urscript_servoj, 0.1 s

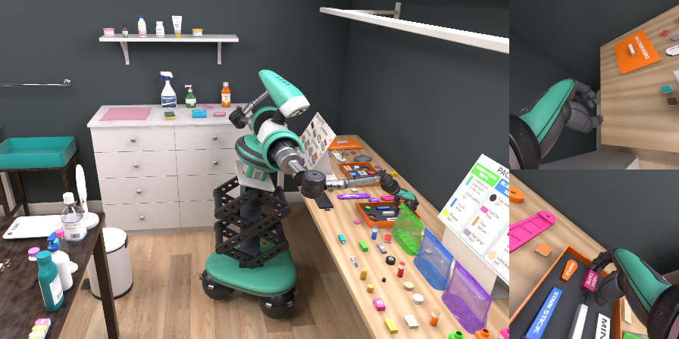R joints 74 80 -60 96 69 -43 20, 623 -437 36, 17 -1 -98, 98 1 17, 43, tips 15 18 124, 24 76 125, 6 75 125, -10 43 56, -22 42 51. L joints 129 128 -73 119 87 -91 11, 298 564 205, 1 0 -100, -92 -39 -1, 22, tips 15 -29 125, 24 -65 126, 7 -66 125, -10 -40 66, -21 -39 59. Torso joints 128. Base. Camera -271 -1919 953, 12 90 -42, 99 -13 2
servoj([1.2934, 1.4016, -1.0522, 1.6728, 1.2126, -0.7526, 0.3561]) # right
rq_move(141) # right
set_thumb([0.015, 0.018, 0.124]) # right
set_index([0.024, 0.076, 0.125]) # right
set_middle([0.006, 0.075, 0.125]) # right
set_ring([-0.010, 0.043, 0.056]) # right
set_little([-0.022, 0.042, 0.051]) # right
servoj([2.2581, 2.2278, -1.2707, 2.0839, 1.5164, -1.5872, 0.1963]) # left
rq_move(197) # left
set_thumb([0.015, -0.029, 0.125]) # left
set_index([0.024, -0.065, 0.126]) # left
set_middle([0.007, -0.066, 0.125]) # left
set_ring([-0.010, -0.040, 0.066]) # left
set_little([-0.021, -0.039, 0.059]) # left
set_torso([0.128])
set_base([0.000, 0.000, 0.0000])

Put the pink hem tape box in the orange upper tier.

servoj([1.2894, 1.4020, -1.0555, 1.6734, 1.2072, -0.7469, 0.3580]) # right
rq_move(116) # right
set_thumb([0.015, 0.011, 0.124]) # right
set_index([0.024, 0.078, 0.125]) # right
set_middle([0.006, 0.078, 0.125]) # right
set_ring([-0.010, 0.044, 0.055]) # right
set_little([-0.021, 0.041, 0.051]) # right
servoj([2.2579, 2.2264, -1.2695, 2.0844, 1.5163, -1.5882, 0.1978]) # left
rq_move(196) # left
set_index([0.024, -0.066, 0.126]) # left
set_little([-0.021, -0.039, 0.058]) # left
